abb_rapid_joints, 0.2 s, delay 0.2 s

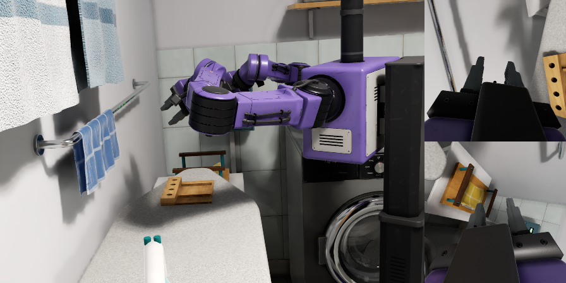R joints 89 16 102 115 -89 -139 52, 505 12 358, 81 -8 -57, 57 -6 82, 40. L joints 109 76 84 135 -103 -76 -6, 527 233 359, 82 -8 -57, -57 6 -82, 40. Torso joints 734. Base. Camera -427 1341 612, 57 -79 -23, -82 -57 -7
T_ROB_R: MoveAbsJ [89.0,16.2,102.2,114.6,-89.3,-138.9,52.1], vmax, fine, tool0;
T_ROB_R: g_MoveTo 40.3;
T_ROB_L: MoveAbsJ [109.4,76.5,84.0,135.3,-103.0,-76.2,-6.5], vmax, fine, tool0;
T_ROB_L: g_MoveTo 39.9;
Set_torso [734.2];
Set_base [0.0,0.0,0.0];

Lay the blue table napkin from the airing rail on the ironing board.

T_ROB_R: MoveAbsJ [89.1,15.9,102.1,114.5,-89.1,-139.1,52.4], vmax, fine, tool0;
T_ROB_L: MoveAbsJ [109.4,76.8,84.0,135.3,-103.0,-76.1,-6.7], vmax, fine, tool0;
Set_base [0.0,0.0,3.2];
